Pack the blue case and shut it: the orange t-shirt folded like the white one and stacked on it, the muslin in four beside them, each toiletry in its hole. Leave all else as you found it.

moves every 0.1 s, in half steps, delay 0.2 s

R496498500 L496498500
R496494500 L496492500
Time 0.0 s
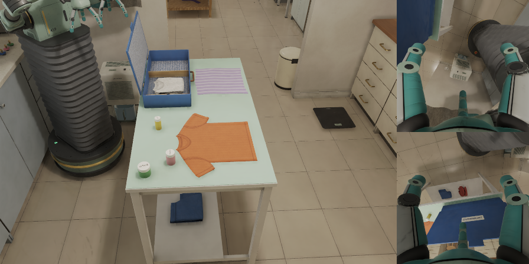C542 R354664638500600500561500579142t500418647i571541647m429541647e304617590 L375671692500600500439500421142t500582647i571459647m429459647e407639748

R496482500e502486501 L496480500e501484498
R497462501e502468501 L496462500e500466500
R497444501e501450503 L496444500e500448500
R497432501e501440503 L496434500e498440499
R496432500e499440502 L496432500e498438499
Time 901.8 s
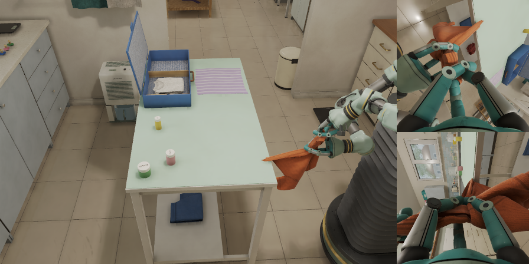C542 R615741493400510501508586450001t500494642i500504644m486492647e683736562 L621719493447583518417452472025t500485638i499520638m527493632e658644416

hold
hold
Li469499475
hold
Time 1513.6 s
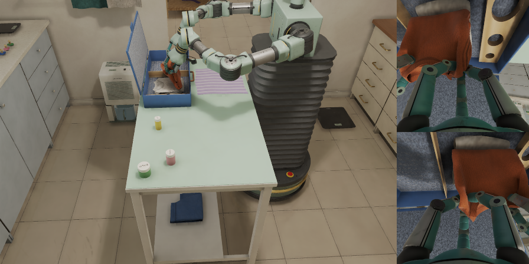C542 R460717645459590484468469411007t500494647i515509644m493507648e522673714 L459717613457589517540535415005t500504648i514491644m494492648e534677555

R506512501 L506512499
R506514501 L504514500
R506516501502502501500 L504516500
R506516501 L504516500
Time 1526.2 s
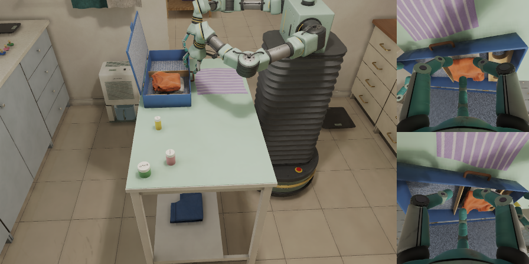C542 R488715670481595474481471406045t500469646i526515646m474515646e542674739 L492715620478595523529529409045t500531647i526485647m473485647e554676558

R591500521508480495500 L592502501494520494500
R566500515505486496500 L568502500496514495500
R539498510502492497500
hold
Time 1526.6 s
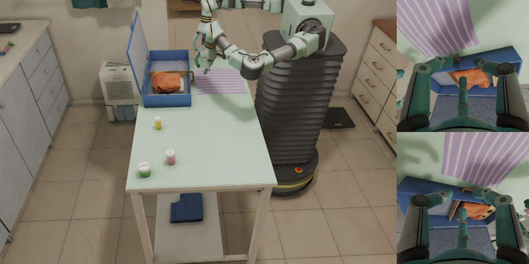C542 R503715673485596476492474404045t500469646i526515646m474515646e546673748 L507715620483596523518526405045t500531647i526485647m473485647e557675552

hold
hold
R503498499
hold
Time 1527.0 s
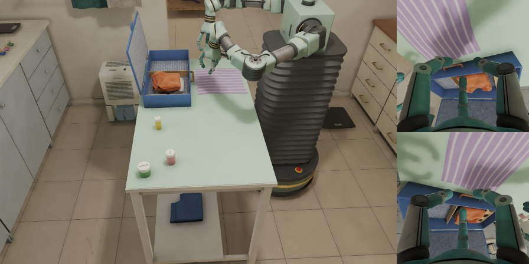C542 R507715675488596476495475403045t500469646i526515646m474515646e547672750 L511716620485596522515525404045t500531647i526485647m473485647e558675550

hold
R502498497
hold
hold
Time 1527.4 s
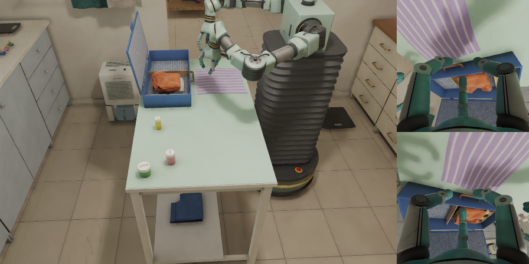C542 R508715674488596476495475403045t500469646i526515646m474515646e547672750 L511716620486596522515525404045t500531647i526485647m473485647e558675550

hold
hold
R534502507503494499500 L535500501497506498500
R564506511505486496500 L564506500495514497500
R588510517508482495500 L590510499493518496500
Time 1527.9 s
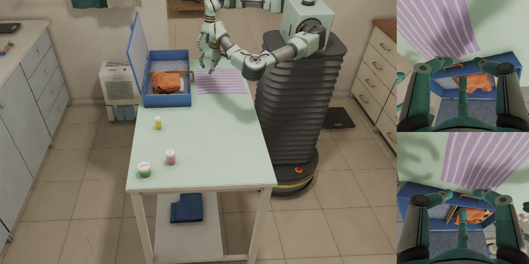C542 R507716674488596476495475403045t500469646i526515646m474515646e546673749 L511716620486596522515525404045t500531647i526485647m473485647e558675550

R597512518508480495500 L597514499492520495500e517506477
R595516517508480495500 L596516501493520493500e514506481
R594520516509480494500 L593518502493520493500e512508484
R589520513509480494500 L588520503493520493500e509508489
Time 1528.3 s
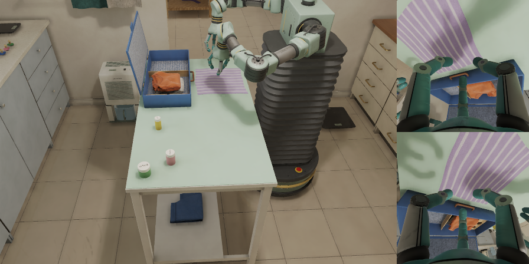C542 R521718676492597479504479402045t500469646i526515646m474515646e549672754 L525718620489597520506521402045t500531647i526485647m473485647e561674547

R585522511508480495500 L585520504494520494500e508508491
R582522509508480495500 L581522503493518496500e505510496
R578524506507482497500 L578524504493518496500e503512499
R572526505508484498500 L572526505492518497500e500516504
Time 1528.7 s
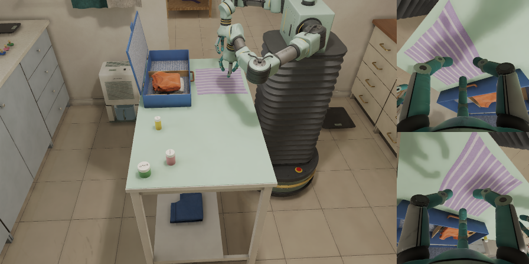C542 R535721679497598482514483402045t500469646i526515646m474515646e550672757 L539721620495598517496517402045t500531647i526485647m473485647e563675544

R567528506507484500500 L567528506492516497500
R561528505506484499500 L561530505494514499500
R556528504506486499500 L554528503494514499500
R550526503506488499500e499526494 L550526503497512498500
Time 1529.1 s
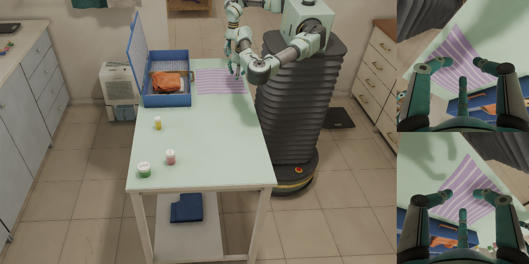C542 R547726680499599486524487404045t500469646i526515646m474515646e551674757 L550726621497599513487513402045t500531647i526485647m473485647e563677544

R544524501506490499500 L543522503497510498500
R531516500 L529514502498506499500
L518506502498504499500
R507500500500498500500
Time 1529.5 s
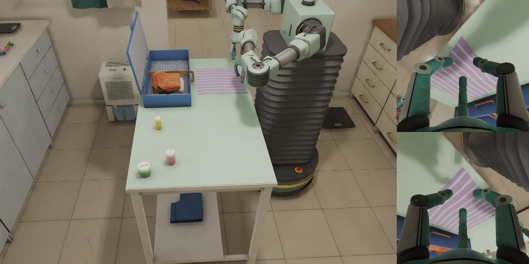C542 R554731680500599489530490405045t500469646i526515646m474515646e551677756 L558731621499599511480511403045t500531647i526485647m473485647e563680545

hold
L502498501
R502498501
hold
hold
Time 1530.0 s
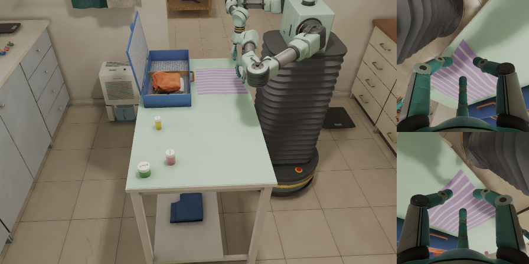C542 R556731680501599489531490405045t500469646i526515646m474515646e551678756 L559731621500599511479510403045t500531647i526485647m473485647e563680546

L500498500
hold
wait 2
R503508502502500501500 L504508500497500501500
R505518503504500500500 L505520503
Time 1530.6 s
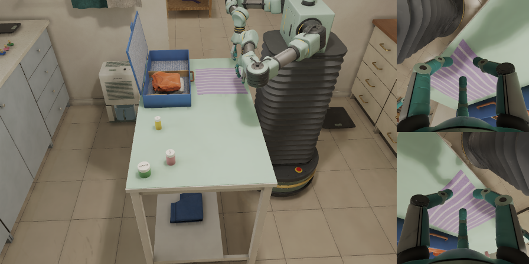C542 R555731680501599489531490405045t500469646i526515646m474515646e551678756 L559731621500599511479510403045t500531647i526485647m473485647e563680546

R505530503506500501500 L507532504494500501500
R505538503506500501500 L507538504493500500500
R507544504507500500500 L507544504491500499500
R508546503509500501500 L507546504491500499500
